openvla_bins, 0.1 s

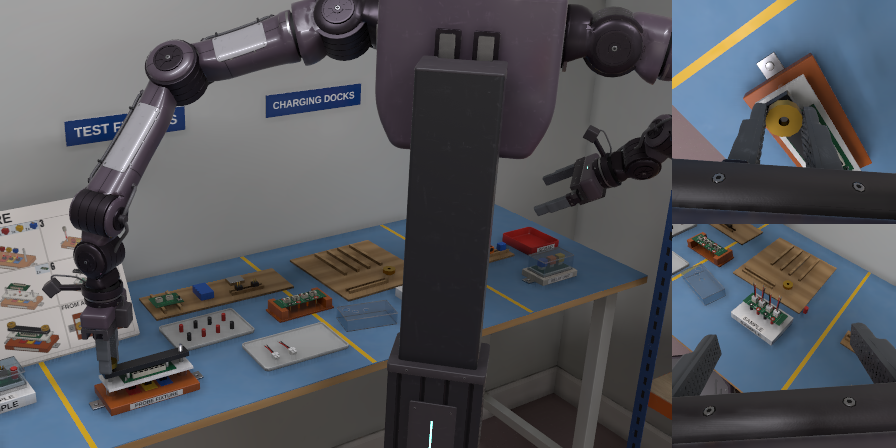R 434 -62 1868, -77 31 55, 33 -55 77, 110. L -401 243 1593, -2 93 38, 9 -38 92, 29. Base. Camera 922, 2 -92 -38

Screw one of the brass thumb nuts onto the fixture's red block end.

128 128 128 128 128 128 255 127 128 128 126 165 144 44 128 128 128
